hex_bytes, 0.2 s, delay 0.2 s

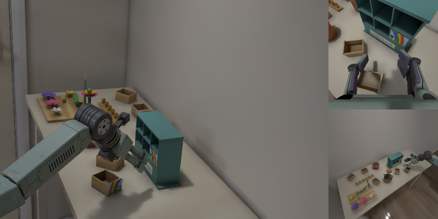R -47 660 1183, 34 73 59, 87 -1 -50, 76. Base. Camera 746, 3 39 92, 100 -8 0

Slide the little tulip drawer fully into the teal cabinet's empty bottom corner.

7948147949A97145B25D1800800800
